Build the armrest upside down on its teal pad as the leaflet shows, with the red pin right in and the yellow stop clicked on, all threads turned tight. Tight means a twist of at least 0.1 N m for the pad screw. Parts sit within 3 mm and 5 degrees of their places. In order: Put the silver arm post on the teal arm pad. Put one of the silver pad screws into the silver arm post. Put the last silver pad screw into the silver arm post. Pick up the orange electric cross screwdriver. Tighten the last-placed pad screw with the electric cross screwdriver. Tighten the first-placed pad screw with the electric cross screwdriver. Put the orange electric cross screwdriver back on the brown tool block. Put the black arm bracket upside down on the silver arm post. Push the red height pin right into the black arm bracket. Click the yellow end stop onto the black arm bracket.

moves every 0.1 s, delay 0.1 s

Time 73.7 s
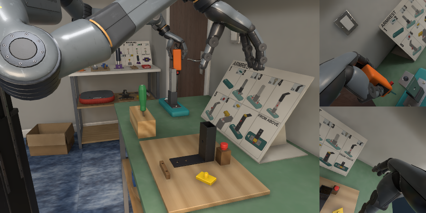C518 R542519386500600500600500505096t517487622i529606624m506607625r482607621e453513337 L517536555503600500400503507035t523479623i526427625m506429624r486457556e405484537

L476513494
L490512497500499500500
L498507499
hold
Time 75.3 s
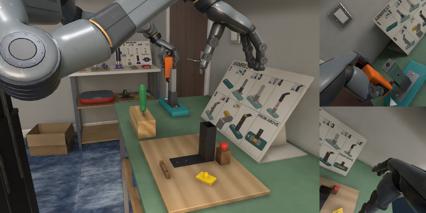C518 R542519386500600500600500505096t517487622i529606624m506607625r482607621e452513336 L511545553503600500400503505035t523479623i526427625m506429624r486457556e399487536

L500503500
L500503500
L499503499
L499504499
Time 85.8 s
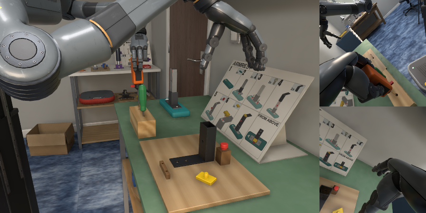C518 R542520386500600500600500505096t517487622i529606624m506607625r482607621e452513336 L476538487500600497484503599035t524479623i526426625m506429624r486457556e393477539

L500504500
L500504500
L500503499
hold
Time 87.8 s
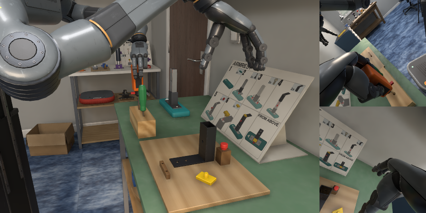C518 R542519386500600500600500505096t517487622i529606624m506607625r482607621e452513336 L476548487500600497484503599035t524479623i526426625m506429624r486457556e394481537

L500521500
L500514499e504504499
hold
hold
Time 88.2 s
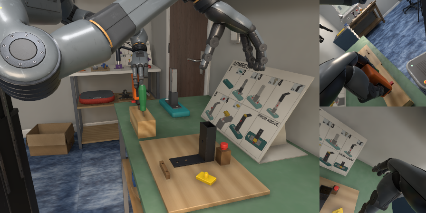C518 R542520386500600500600500505096t517487622i529606624m506607625r482607621e452513336 L476554487500600497484503599035t524479623i526426625m506429624r486457556e395483537

hold
L499501500t500471492i499515497m500513495
Lt500490498i500505499m500505498
Lt500501500i500499500m500499500
Lt500501500i500499500
Lt500501500i500498500m500498500
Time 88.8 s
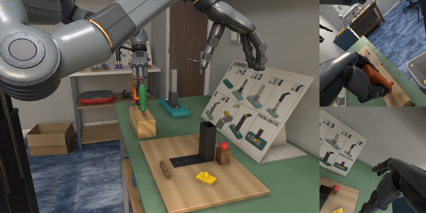C518 R542519385500600500600500505096t517487622i529606624m506607625r482607621e453513336 L476554487500600497484503599039t524481623i526425625m506428624r486457556e395483537

Lt500501500i500498500m500498500
Lt499506500i501494500m500494500r500501502
Lt496512500i501488500m500489500r500501505
L500500500t495511500i501489500m500489500r500501505
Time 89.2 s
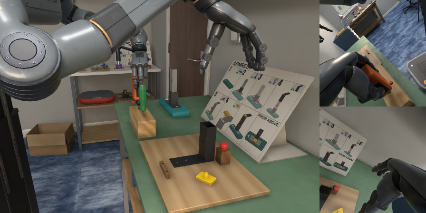C518 R542520386500600500600500505096t517487622i529606624m506607625r482607621e453513336 L476555487500600497484503599046t523485623i527421625m506424624r487458557e395483537

Lt495506500i500495500r500501504
Lr500501507
Li500502500r500501505
hold
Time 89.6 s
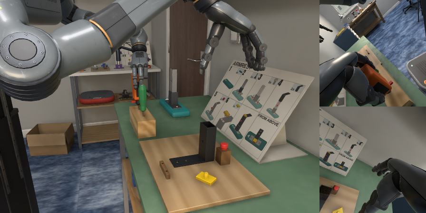C518 R542519386500600500600500505096t517487622i529606624m506607625r482607621e453513337 L476555487500600497484503599063t518493623i527413625m506415624r487460565e395483537

hold
L500499500
L500495500t499499500
L500489500
L500479500
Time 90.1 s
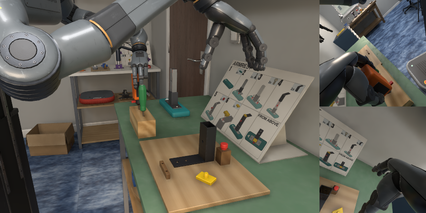C518 R542520386500600500600500505096t517487622i529606624m506607625r482607621e453513337 L476553487500600497484503599062t517493623i527414625m506415624r487460566e395482537

L500468501
L504462503500498501500
L510461505500495501500
L521468509500490501500
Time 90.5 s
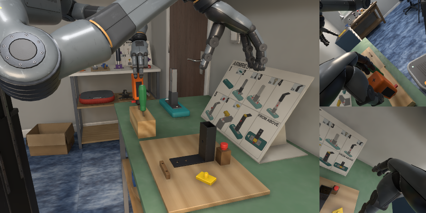C518 R542519386500600500600500505096t517487622i529606624m506607625r482607621e453513337 L477540488500600497482503598062t517492623i527414625m506415624r487460566e394476539

L530478512500486501500
L537488515500484500500
L540496516500483500500
L540501516500483500500
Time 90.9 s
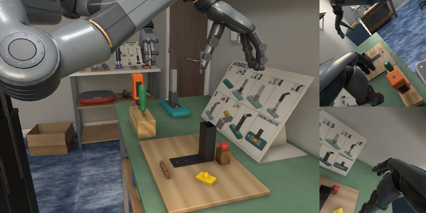C518 R542519386500600500600500505096t517487622i529606624m506607625r482607621e453513337 L491531493499600498462502592062t517492623i527414625m506415624r487460566e401476540

L537503515500484500500
L529502512500487500500
L520501508501492500500
L510501504501496499500
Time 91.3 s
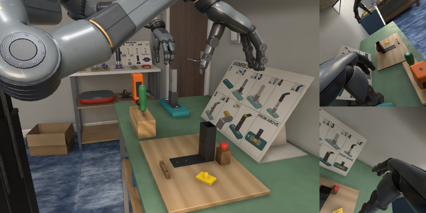C518 R542520386500600500600500505096t517487622i529606624m506607625r482607621e453513336 L505532500499600498443501582062t517492623i527414625m506415624r487460566e408479540

hold
hold
L499499500500500500500
hold
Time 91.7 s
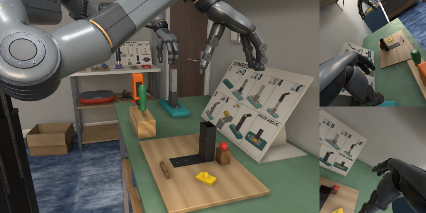C518 R542519386500600500600500505096t517487622i529606624m506607625r482607621e453513336 L507532500500600498442501581062t517492623i527414625m506415624r487460566e408479540

L500501500
R500504500e500504500 L500505499e500501501
R500512500e500512500 L500512499e500509501
R500520500e500519500 L500519500e500518500
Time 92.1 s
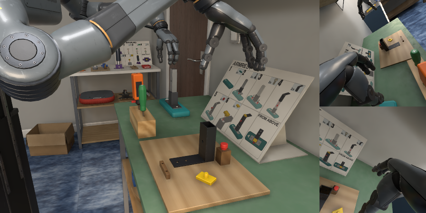C518 R542521386500600500600500505096t517487622i529606624m506607625r482607621e452515336 L507534500500600498441501581062t517492623i527414625m506415624r487460566e409480540

R500525500e498522500 L500525500e500523499
R500526500e497522500 L500526500e500523499
R500522500e499521500 L500522500e500521500
R500520500e500520500 L500519500e500520500
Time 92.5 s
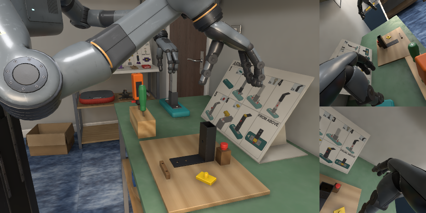C518 R542531386500600500600500505096t517487622i529606624m506607625r482607621e452524336 L507544500500600498442501581062t517492623i527414625m506415624r487460566e409490540

R500519499e500520500 L500518500e500520500
R499519499e500520500 L500519500e500520500
R499518500e501520500 L500518500e500519501
R500513500e503517500 L500512500e500516501
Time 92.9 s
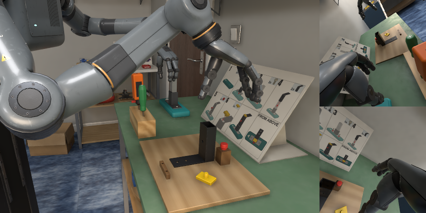C518 R542540385500600500600500505096t517487622i529606623m506607625r482607621e452533336 L507553500500600498442501581062t517492623i527414625m506415624r487460566e409498540

hold
hold
hold
hold
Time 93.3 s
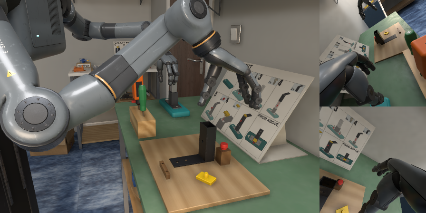C518 R542542385500600500600500505096t517487622i529606624m506607625r482607621e452535336 L507554500500600498442501581062t517492623i527414625m506415624r487460566e409500540

L500501500
hold
Rr500497501
Rr502477499
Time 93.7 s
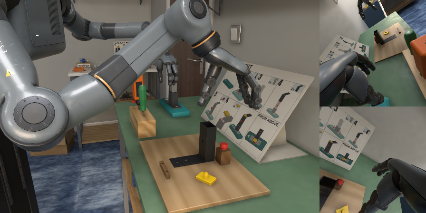C518 R542542385500600500600500505096t517487622i529606623m506607625r482607621e452535336 L507555500500600498442501581062t517492623i527414625m506415624r487460566e409501540

Rr505443481
Rr505439456
Rr503459450
hold
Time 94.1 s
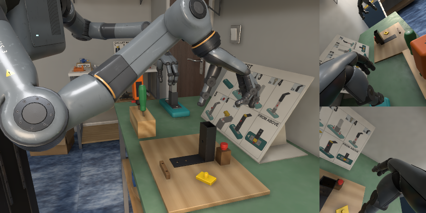C518 R542542385500600500600500505096t517487622i529606623m506607625r487545593e452535336 L507555500500600498442501581062t517492623i527414625m506415624r487460566e409501540

Rr500498488
Rr500500495
R499500502t500504501i500497501m500496500r500501496
R498503509500498500500t500509502i499491501m500491500
